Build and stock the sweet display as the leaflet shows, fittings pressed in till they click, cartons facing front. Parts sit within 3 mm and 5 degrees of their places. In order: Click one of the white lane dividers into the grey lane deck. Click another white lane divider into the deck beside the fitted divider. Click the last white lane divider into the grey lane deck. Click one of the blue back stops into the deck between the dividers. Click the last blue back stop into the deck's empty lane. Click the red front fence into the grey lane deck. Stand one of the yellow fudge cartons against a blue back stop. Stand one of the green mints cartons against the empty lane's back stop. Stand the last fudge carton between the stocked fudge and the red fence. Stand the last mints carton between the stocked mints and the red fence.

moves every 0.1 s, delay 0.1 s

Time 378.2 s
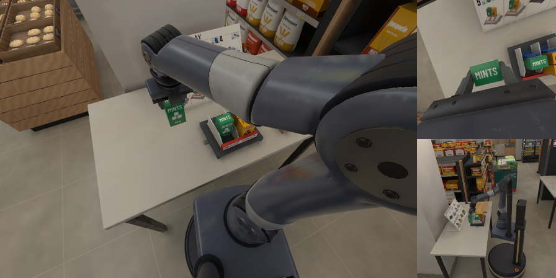C558 R477598343485593533591501541057e538520263 E491558

R565500498500500499500
R565500498
R562501498
R556504498500500499500
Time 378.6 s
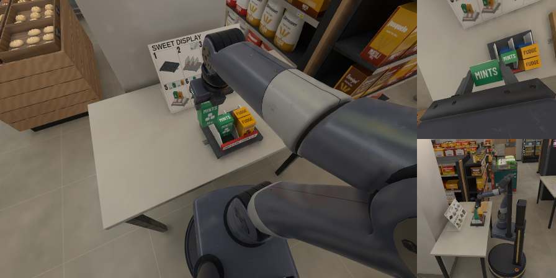C558 R504599342485593533591500542057e542522247 E491558

R541512499
R526522500
R513533500500500500500
R505539500
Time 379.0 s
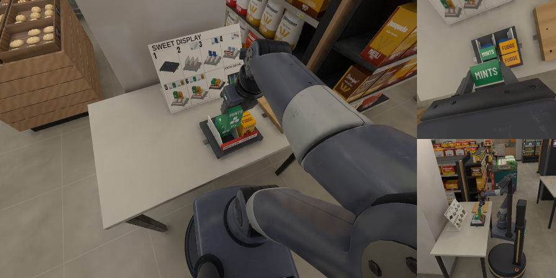C558 R522604341485593533591500542057e537523243 E491558

R501538500
R501532500
R500521500
R500510500
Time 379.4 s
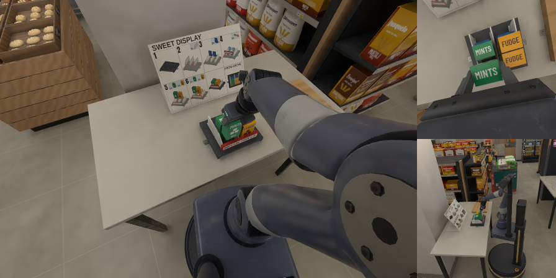C558 R523620341485593533591500542057e536521251 E491558

R501504499
R501501500
hold
hold
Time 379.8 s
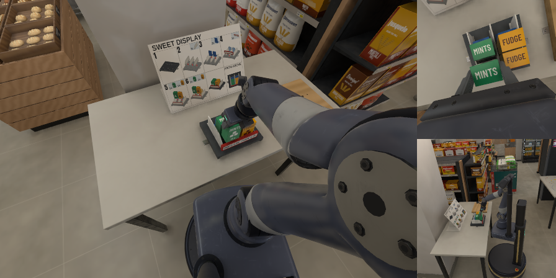C558 R523623341485593533591500542057e536521253 E491558

hold
hold
R500499500
R499500500
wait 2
R501499500
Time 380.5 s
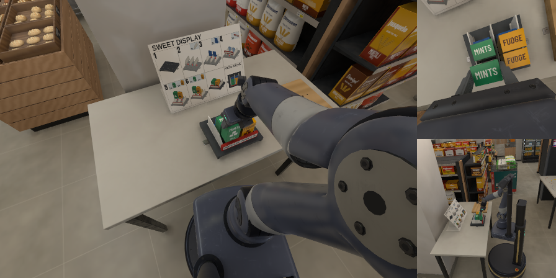C558 R523622341485593533591500542057e536520253 E491558

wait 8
R500501501
R499502503
R498504504500499499500
R498505504
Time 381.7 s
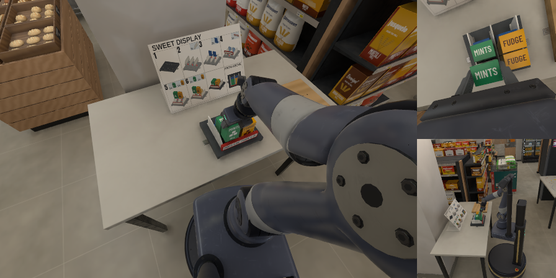C558 R523623342485593533591500542057e536520254 E491558

R499505503
R500504502
R501507500
R501511500
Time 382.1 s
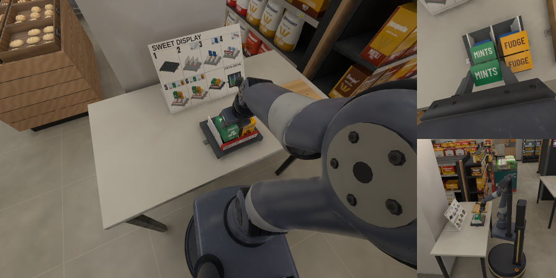C558 R522625343486593533590499543057e536520257 E491558

R501515500
R500516500
R500514499
R501511500
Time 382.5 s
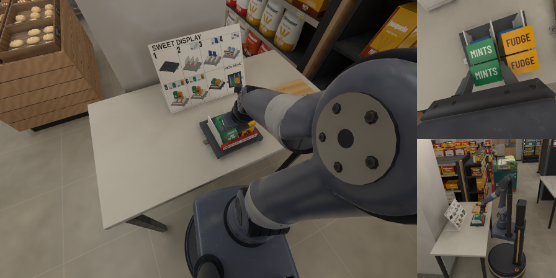C558 R522632343486593533591499542057e536520262 E491558

R501506500
R501503500
hold
hold
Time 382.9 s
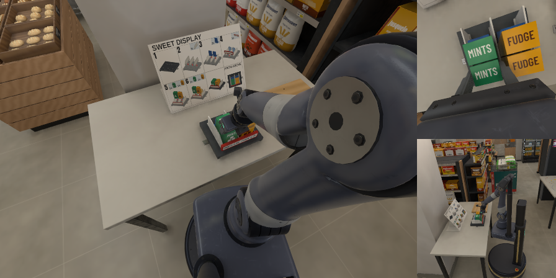C558 R522635343485593533591499542057e535520266 E491558

hold
R500500499
hold
R500500500499500500508
R500500500
hold
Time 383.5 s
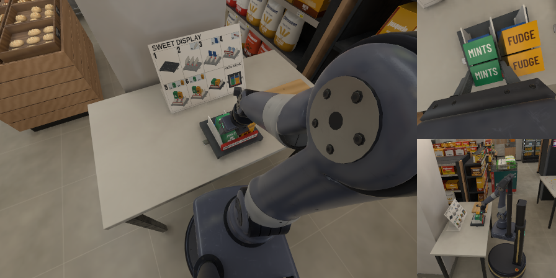C558 R522635343485594532591499542065e535520266 E491558

hold
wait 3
R501497500
R501493500
R500483500
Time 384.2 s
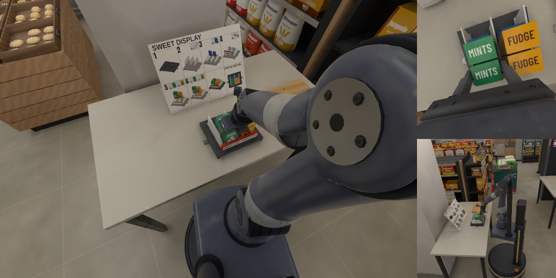C558 R522634343485594532591499542065e535520265 E491558

R500472500500500500535
R501461500
R504455498500500499500
R511457490499501496500
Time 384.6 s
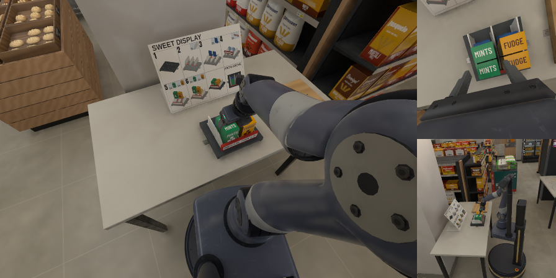C558 R523621343486594532591499542080e536520256 E491558

R518464482498501494500
R523477476498501493500
R524487475498501492500
R518495481498501493500
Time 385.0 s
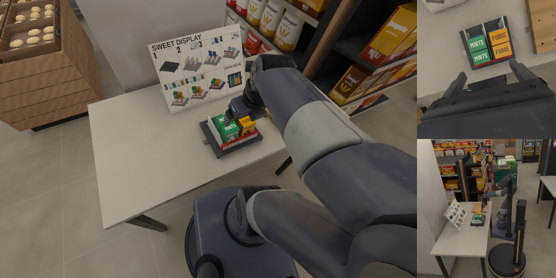C558 R530607335495595531591492541100e536524239 E491558

R510499490
R504501497499500499500
hold
hold
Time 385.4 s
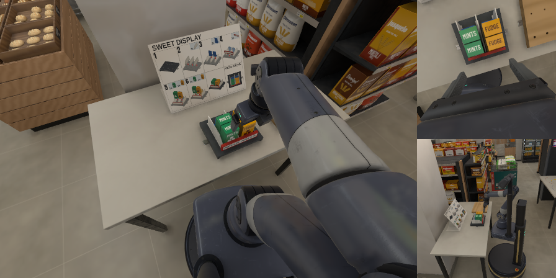C558 R534606331499596529591488541100e536526234 E491558

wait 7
R501499500
hold
hold
hold
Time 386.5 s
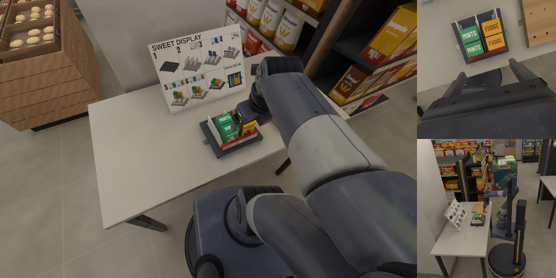C558 R534606331499596529591488541100e536526234 E491558

hold
hold
hold
hold
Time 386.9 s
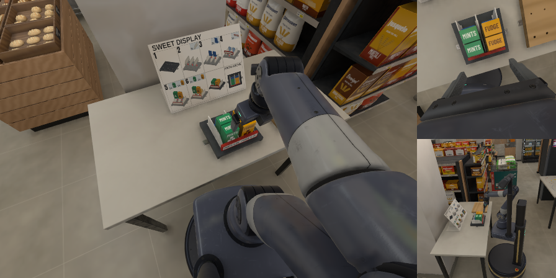C558 R534606331499596529590488541100e536526234 E491558

hold
hold
hold
hold
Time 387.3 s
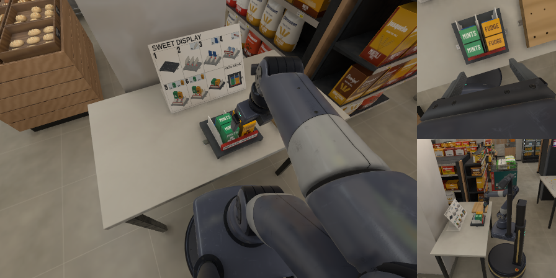C558 R534606331499596529590488541100e536526234 E491558

done
